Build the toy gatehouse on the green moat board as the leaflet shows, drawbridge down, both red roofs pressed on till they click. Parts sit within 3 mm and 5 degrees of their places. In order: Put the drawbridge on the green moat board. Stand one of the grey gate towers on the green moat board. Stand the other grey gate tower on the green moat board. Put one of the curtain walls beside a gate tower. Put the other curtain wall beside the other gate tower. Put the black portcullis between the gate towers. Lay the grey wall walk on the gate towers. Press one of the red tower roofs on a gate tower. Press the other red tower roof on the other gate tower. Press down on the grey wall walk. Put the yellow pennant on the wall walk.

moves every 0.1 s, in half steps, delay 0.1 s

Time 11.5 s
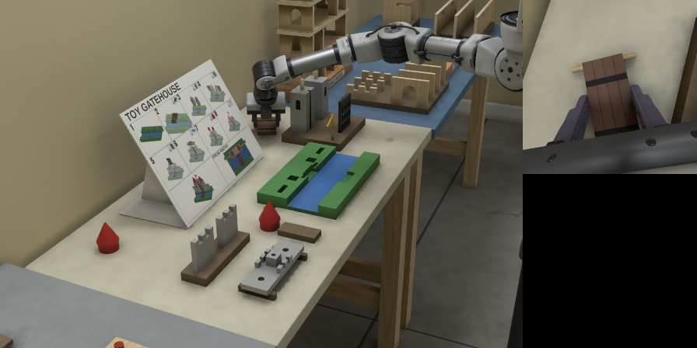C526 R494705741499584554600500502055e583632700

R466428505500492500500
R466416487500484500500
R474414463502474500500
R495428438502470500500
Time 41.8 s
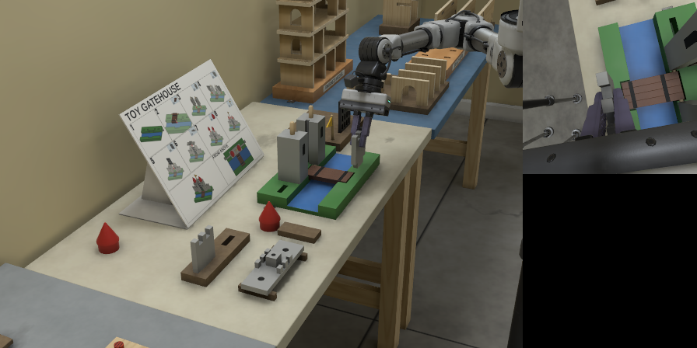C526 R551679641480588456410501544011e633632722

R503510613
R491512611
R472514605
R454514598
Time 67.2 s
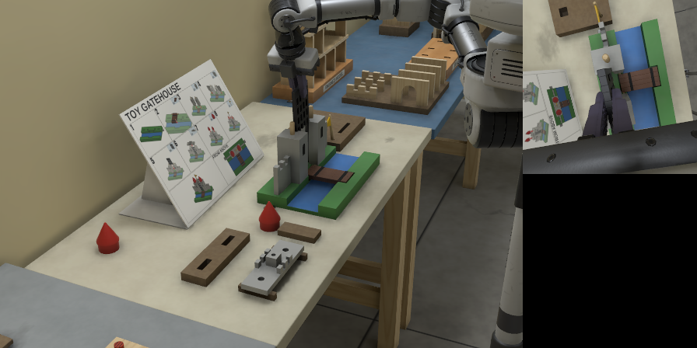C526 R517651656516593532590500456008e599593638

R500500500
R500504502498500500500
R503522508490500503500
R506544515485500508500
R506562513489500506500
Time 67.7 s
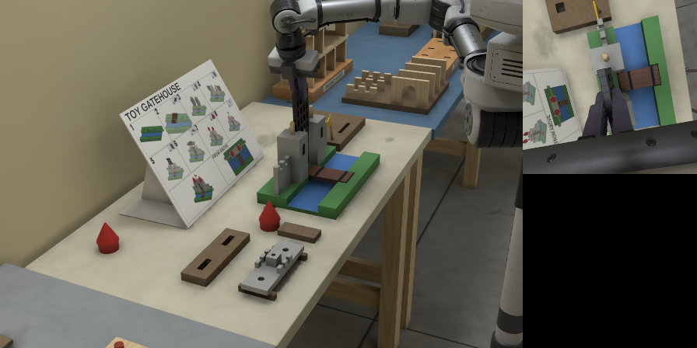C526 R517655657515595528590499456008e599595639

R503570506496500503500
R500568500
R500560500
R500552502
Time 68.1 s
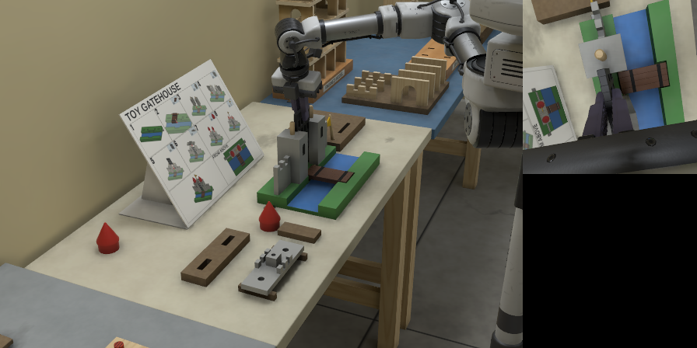C526 R518667658513596524590499456008e602603642

R500544502
R500538502
R500530502
R500518502
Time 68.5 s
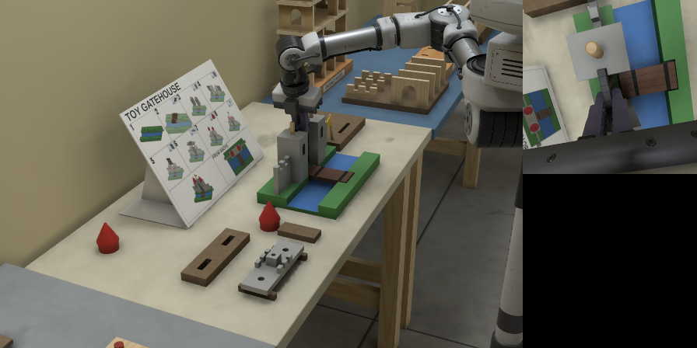C526 R518678658512596524590500456008e601607643

hold
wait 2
R500500502500500500532
hold
hold
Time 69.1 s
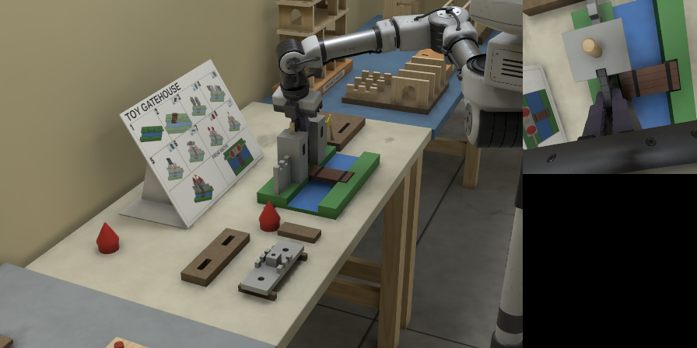C526 R518680658512596524590500456008e601609643

hold
hold
hold
R500490498
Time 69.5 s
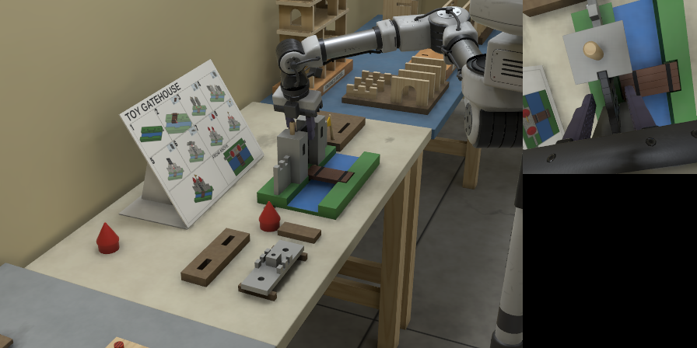C526 R518680658512596524590500456040e601609643

R500474498
R500448498
R499424494
R496418474502494498500
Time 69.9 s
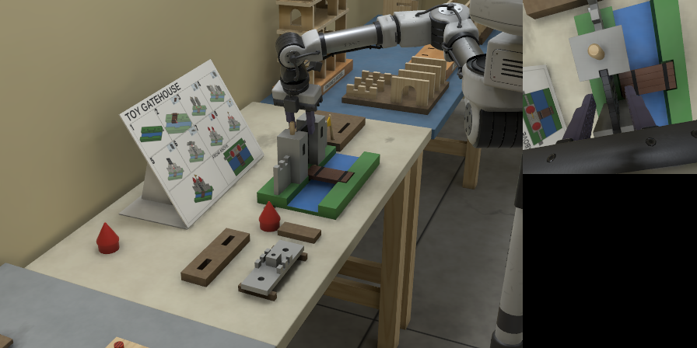C526 R518676658512596524590500456040e601606642

R490430447502484498500
R487450427502474498500e495476493
R486472421504466499500
R486488419504462499500
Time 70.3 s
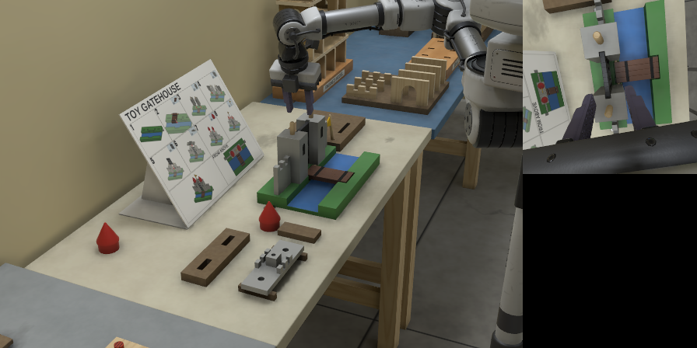C526 R516659648511596527594499466040e601598640

R485496417504462497500
R483502418504462499500
R483508418504462499500
R483510418504462499500
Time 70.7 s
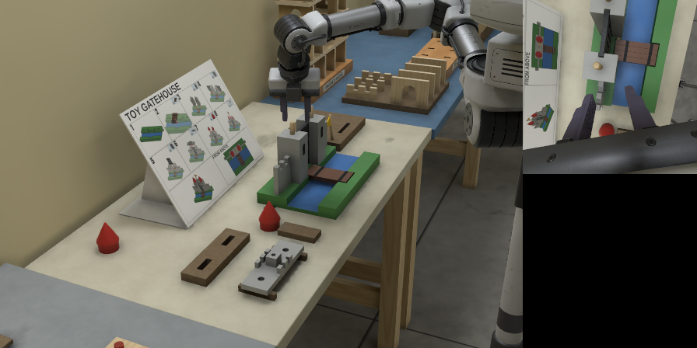C526 R513657630502595532600500494040e598595639

R483512418504464499500
R483516418504464501500
R484518420504462501500
R486520419502462502500
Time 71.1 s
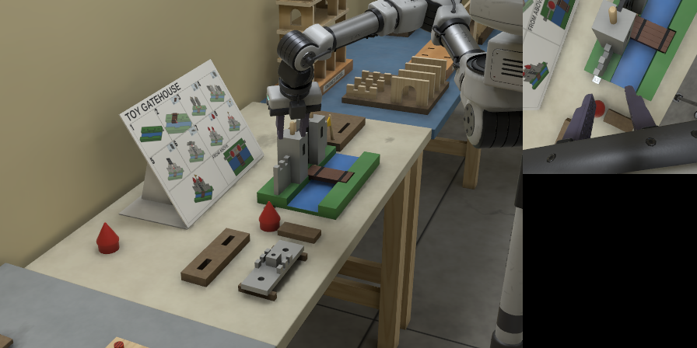C526 R509660612493593535598500522040e591595638

R483522418502462502500
R483524418504462501500
R484526420504462501500
R484528420502462502500
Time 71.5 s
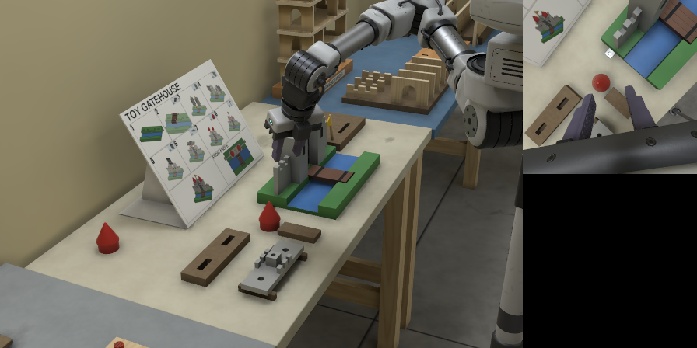C526 R506664594482592534587499549040e582595636

R484528420503462504500
R484530422503462504500
R486532421503462504500
R484536422501464504500
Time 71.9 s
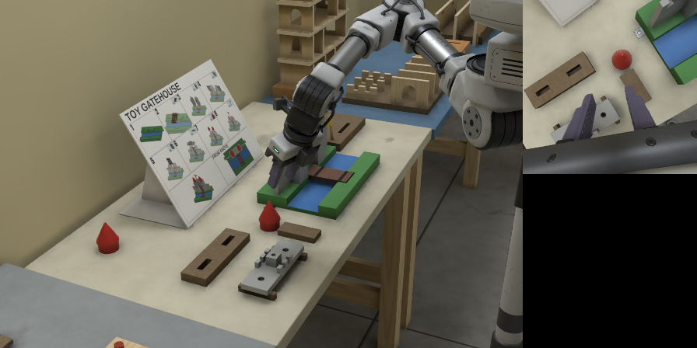C526 R503670577471591529570499572040e570598633

R484538422501464504500
R486544423503468504500
R487552425500480502500
R489554439500490502500
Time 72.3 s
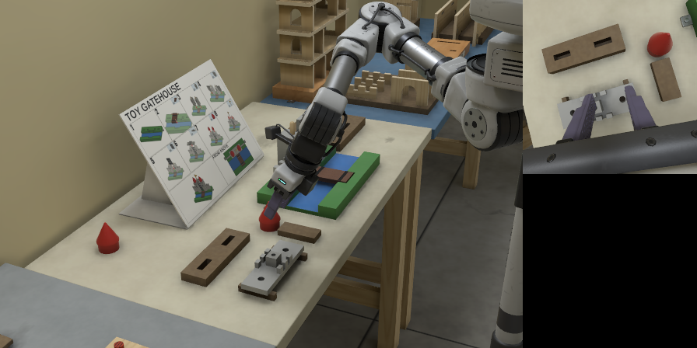C526 R500679560461590522549500587040e557602628

R494548462
R499532482
R499514494
hold
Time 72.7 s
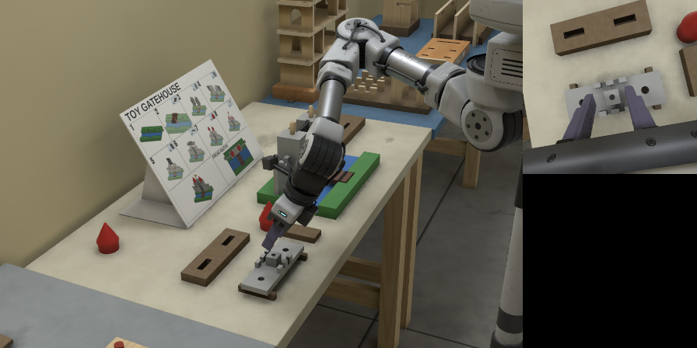C526 R498688550460589521545499590040e546608622

hold
hold
R500510502
R498524502498500500500
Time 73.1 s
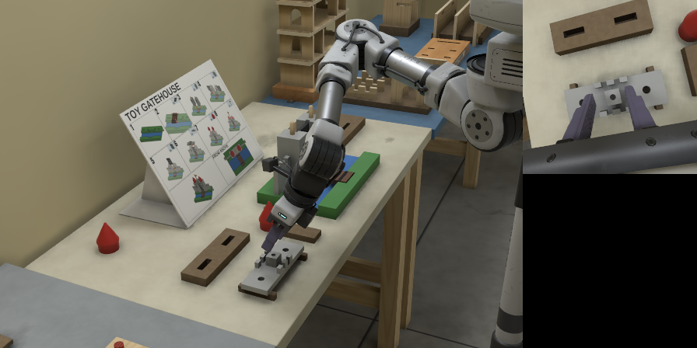C526 R498689550460589520545500589040e546609622

R498536502
R498542502
R500540500
R500530500
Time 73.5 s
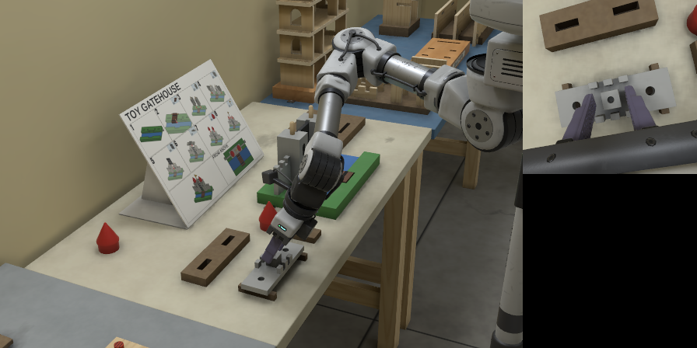C526 R498696550460589520545501590040e545613622

R500516500
hold
hold
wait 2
R500500500500500500472
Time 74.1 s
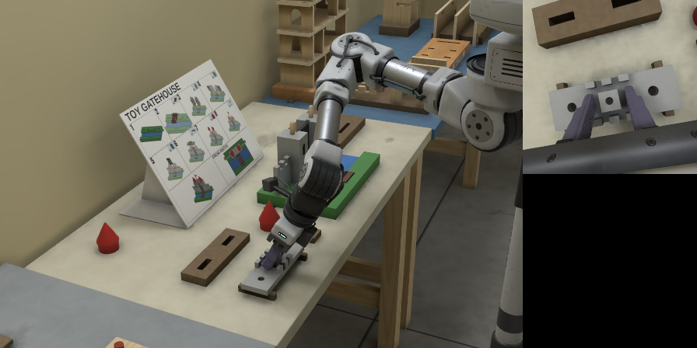C526 R498701550460589520545501589040e545616622

hold
hold
hold
hold
hold
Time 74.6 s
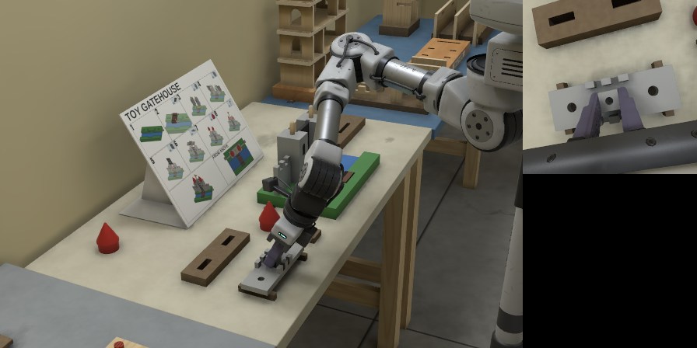C526 R498701550460589520545500589023e545616622

R500496500
R501484504
R502468512
R509456535
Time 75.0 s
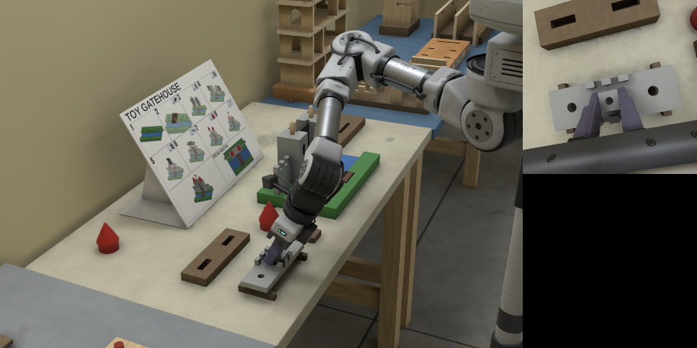C526 R498699551460589520545501590023e545615622

R517448558
R524446577
R525446587
R526446589
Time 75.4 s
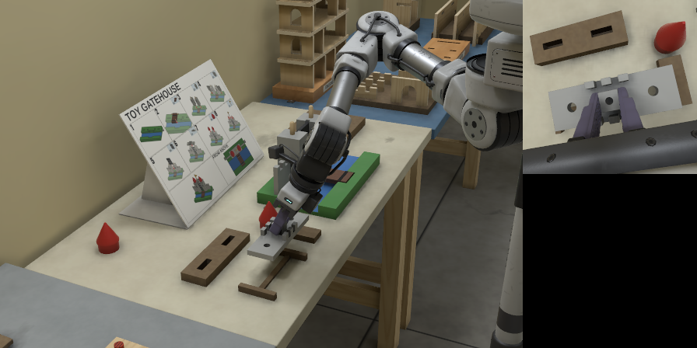C526 R502687565460589519545501589023e559607630

R526448591
R524450591502500500500
R524452591e619500526
R524452593e618514520
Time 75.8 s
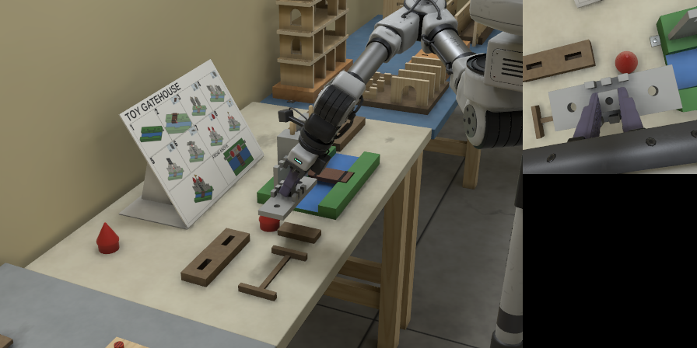C526 R507676584460589520544500590023e585599639

R527452595
R526454593
R526456593
R525456595
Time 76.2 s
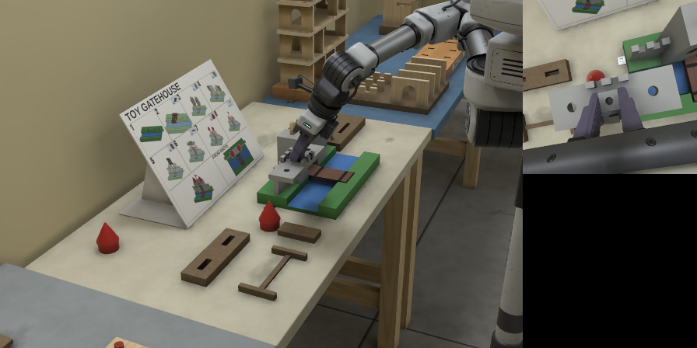C526 R512666605460589520545501589023e610600641

R525458595
R527460595
R527462595
R527464597
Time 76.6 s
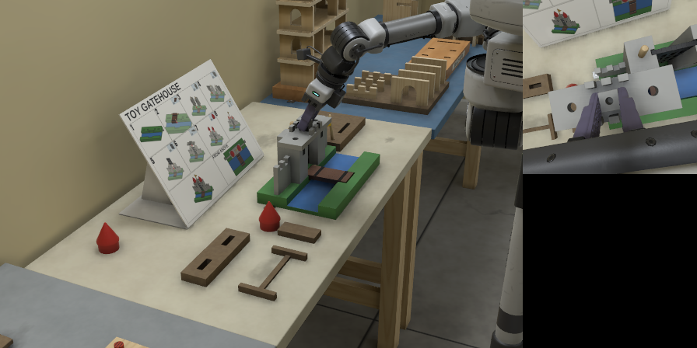C526 R518657626460589519545501589023e628600638

R525468597502500498500
R525480595
R523490586
R517508560
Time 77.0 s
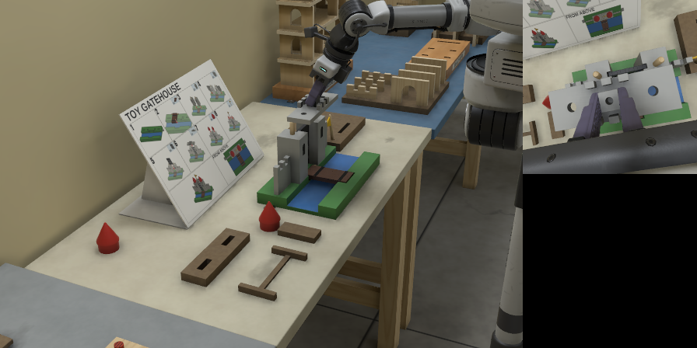C526 R523651647461590520545500589023e637602635

R509520535
R504516516
hold
hold
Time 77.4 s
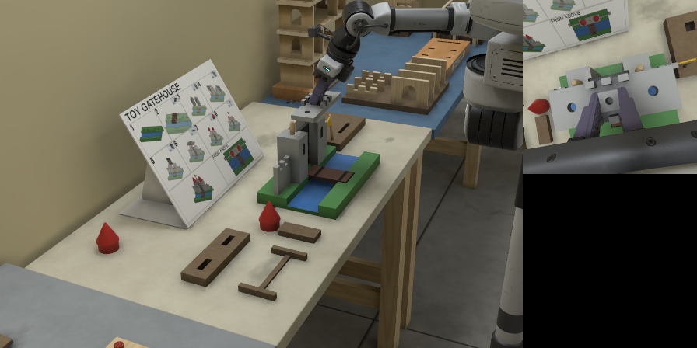C526 R525654653461590520545500589023e639606635

hold
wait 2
R498500498
hold
hold
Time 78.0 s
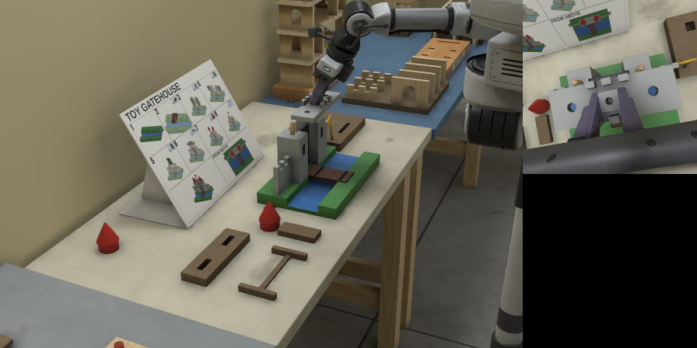C526 R525654653461590520545500589023e639606635

hold
R487500506500500502500
R472500512
R460506518
R459514520
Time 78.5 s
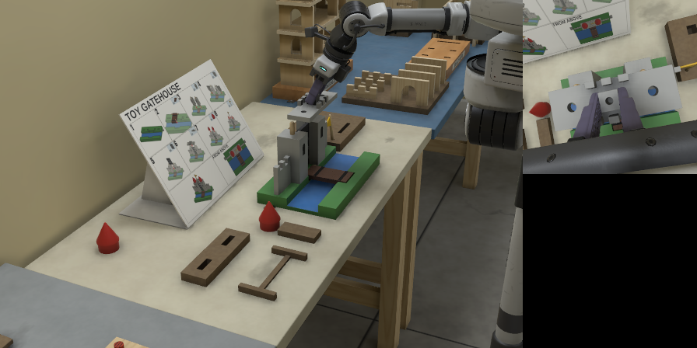C526 R522654654460589520545500589023e637606637

R474520514
R491522505
R500522500
R500522498
